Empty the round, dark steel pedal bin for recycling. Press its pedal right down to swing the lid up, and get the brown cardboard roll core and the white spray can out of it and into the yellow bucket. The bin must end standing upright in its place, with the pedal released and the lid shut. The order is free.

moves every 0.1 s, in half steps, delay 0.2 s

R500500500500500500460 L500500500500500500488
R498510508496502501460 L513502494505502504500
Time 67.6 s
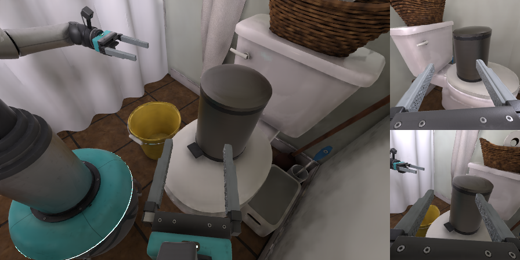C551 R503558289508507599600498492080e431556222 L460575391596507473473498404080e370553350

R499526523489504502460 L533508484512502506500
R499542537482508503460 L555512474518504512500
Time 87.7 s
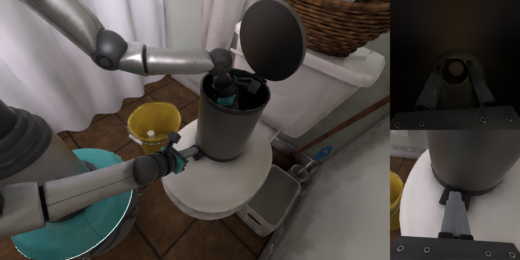C551 R507632333555556561574499433000e426565263 L543608344541590484462500407043e450555355

L480404516497502482500e466518504
L469406526496504473500
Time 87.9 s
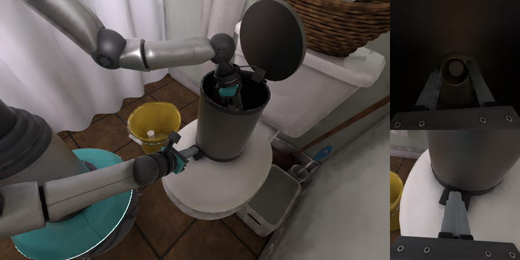C551 R507632333555556561574499433000e426565263 L542598345543589483462501407043e449556354

L463406531496506466500
L458404534494506463500
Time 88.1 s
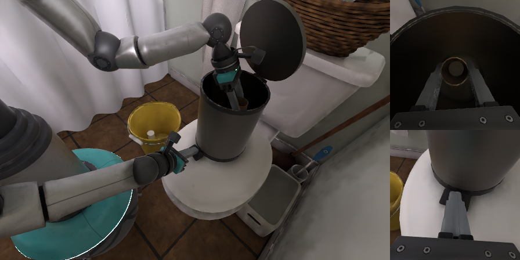C551 R507632333555556561574499433000e426565263 L539588347550585482462503408043e444559356

L458402534494504463500
L459402536496504462500e441512526
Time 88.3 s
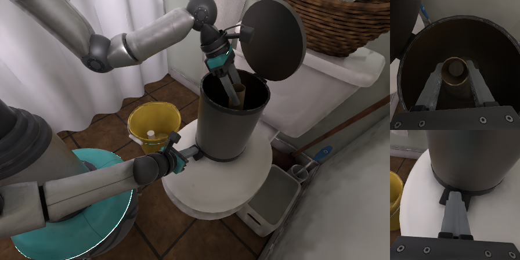C551 R507632333555556561574499433000e426565263 L535578350560578480460507408043e436561358

L456404538497504463500
L449412542494504467500
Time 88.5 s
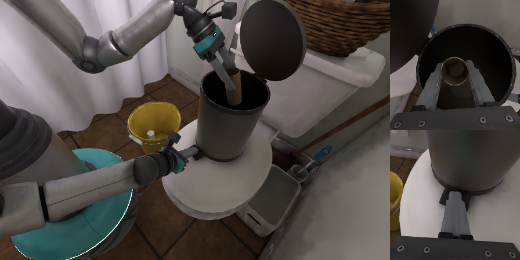C551 R507632333555556561574499433000e426565263 L530567354570568477460510409043e430563361

L441424548495502472500
L432456557497496482500
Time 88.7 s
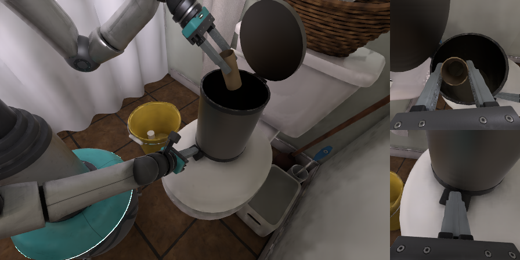C551 R507632333555556561574499433000e426565263 L526559357576560476460513409043e427563362

L425488564499492496500
L425524564501490504500
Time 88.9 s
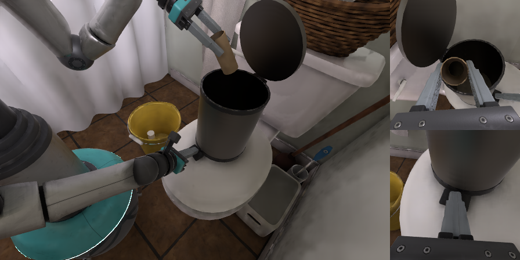C551 R507632333555556561574499433000e426565263 L520551362582551474461516409043e421564364

L429554556500488510500
L434576548496486512500
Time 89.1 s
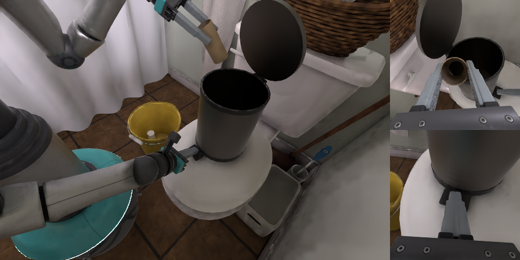C551 R507632333555556561574499433000e426565263 L510549371584550477465516408043e409564366

L438586540496486512500
L441592534496486512500
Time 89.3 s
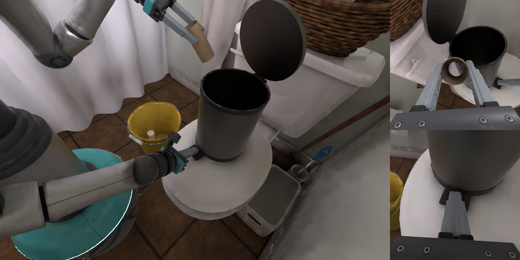C551 R507632333555556561574499433000e426565263 L502556376583553481469515406043e401564363

L443594530498484511500e436490459
L446598527498484511500e437486468
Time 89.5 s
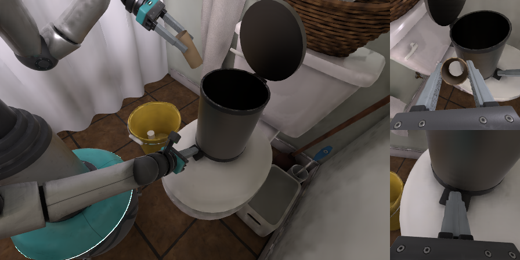C551 R507632333555556561574499433000e426565263 L497563379582555483472512405043e397564361

L447598525495486511500
L450600522495486511500
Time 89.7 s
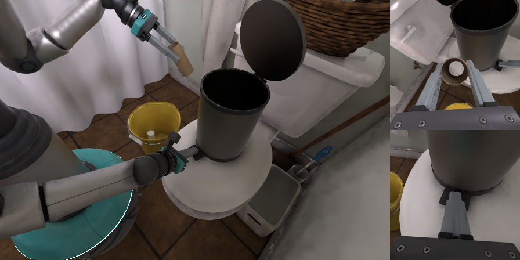C551 R507632333555556561574499433000e426565263 L491573383580558487477510403043e390563356

L450600522497486509500
L449600521497486509500
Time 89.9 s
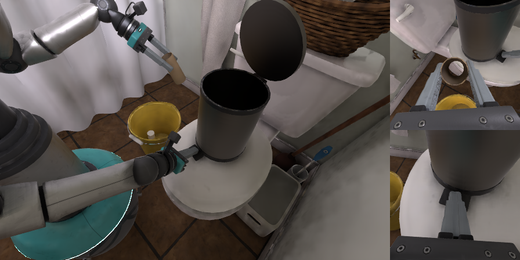C551 R507632333555556561574499433000e425565263 L484586386578562491483507402043e383561351

L449598521495484511500
L449598521496484512500
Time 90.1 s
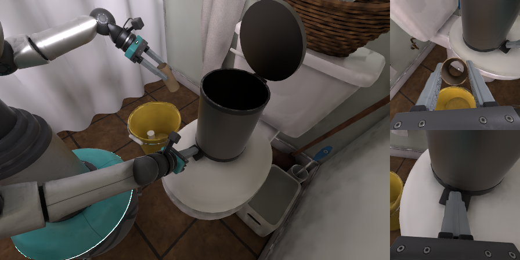C551 R507632333555556561574499433000e425565263 L479597388576564494488506401043e381560348

L450598522495486511500
L450598520495486511500
